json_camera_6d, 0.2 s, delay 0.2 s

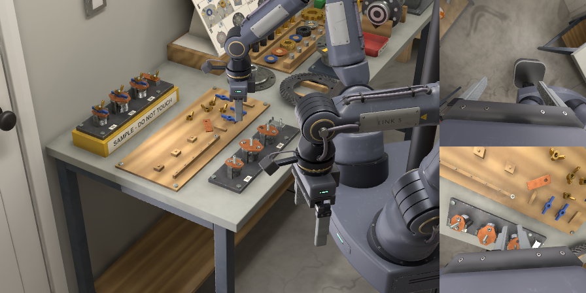R 53 -91 2043, 2 82 58, 5 -58 81, 19. L 169 134 1368, 2 82 58, -21 -56 80, 110. Base. Camera 1210, -1 -82 -58
{"right": {"position": [0.053, -0.091, 2.043], "rotation": [-0.999, -0.011, 0.052, 0.049, -0.578, 0.815], "gripper": 0.019}, "left": {"position": [0.169, 0.134, 1.368], "rotation": [-0.977, 0.137, -0.166, -0.215, -0.561, 0.799], "gripper": 0.110}, "base": [0.000, 0.000, 0.000]}

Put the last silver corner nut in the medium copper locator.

{"right": {"position": [-0.014, -0.069, 2.070], "rotation": [-0.999, -0.016, 0.049, 0.049, -0.578, 0.815], "gripper": 0.019}, "left": {"position": [0.169, 0.134, 1.368], "rotation": [-0.977, 0.137, -0.166, -0.215, -0.561, 0.799], "gripper": 0.110}, "base": [0.000, 0.000, 0.000]}
